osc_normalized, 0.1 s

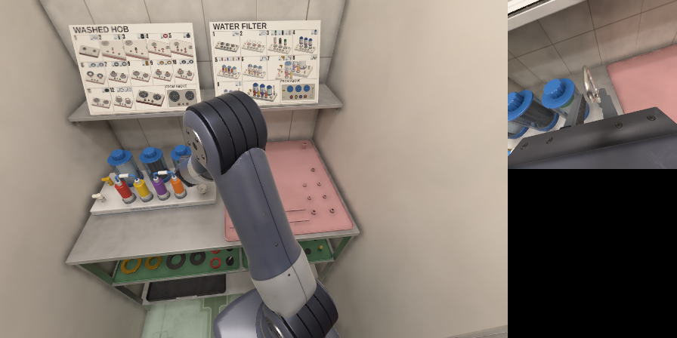R 654 45 209, 83 -28 -48, -32 -95 -1, 28. Base. Camera 15 119 738, 64 -30 -70, -43 -90 0

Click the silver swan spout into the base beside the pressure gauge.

[-0.044, 0.013, 0.026, 0.000, 0.000, 0.000, -0.24, 0.000, 0.000, 0.000]
